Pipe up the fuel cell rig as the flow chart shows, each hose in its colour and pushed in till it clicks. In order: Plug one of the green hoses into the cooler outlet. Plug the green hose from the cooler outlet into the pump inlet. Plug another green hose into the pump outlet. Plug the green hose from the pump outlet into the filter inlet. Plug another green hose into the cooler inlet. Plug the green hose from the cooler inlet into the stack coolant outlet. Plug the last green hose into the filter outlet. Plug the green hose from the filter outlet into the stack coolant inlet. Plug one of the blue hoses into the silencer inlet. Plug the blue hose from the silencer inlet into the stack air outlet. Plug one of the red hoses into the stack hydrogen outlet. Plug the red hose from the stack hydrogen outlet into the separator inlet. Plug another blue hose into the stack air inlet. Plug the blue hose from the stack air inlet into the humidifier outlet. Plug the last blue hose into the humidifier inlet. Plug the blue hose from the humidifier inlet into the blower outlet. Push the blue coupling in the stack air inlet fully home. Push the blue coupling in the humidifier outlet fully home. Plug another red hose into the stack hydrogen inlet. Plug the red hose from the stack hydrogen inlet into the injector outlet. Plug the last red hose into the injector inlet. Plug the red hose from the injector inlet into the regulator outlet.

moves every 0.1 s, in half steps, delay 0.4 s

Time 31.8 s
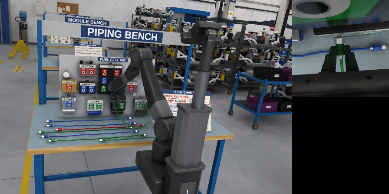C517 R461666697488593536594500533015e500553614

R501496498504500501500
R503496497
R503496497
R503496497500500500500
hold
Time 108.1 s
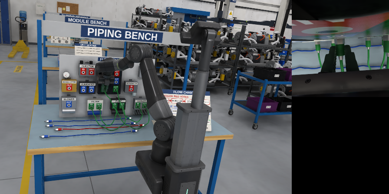C517 R439633690487593535594500534031e499546601

hold
hold
R502496499
hold
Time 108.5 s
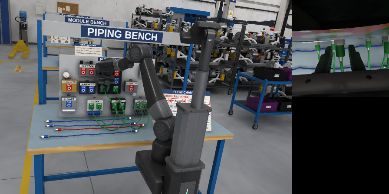C517 R439633691487593535594500535031e499546601

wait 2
R508474486
R517452470499506502503
R536450448499518502500
R551468432500530500500
R557482425500534500500
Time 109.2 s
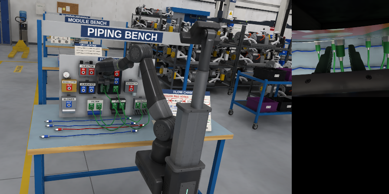C517 R440631690487593535594500534031e500545600

R557490425500536500500
R559494426500538500500
R562498424500538500500
R563502425500538500500
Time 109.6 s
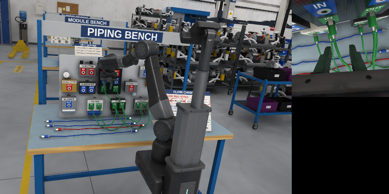C517 R449624677493593537599501517034e509538589

R561510426500536500500
R559520432498536499500
R558530438498538499500
R555542447500538500500
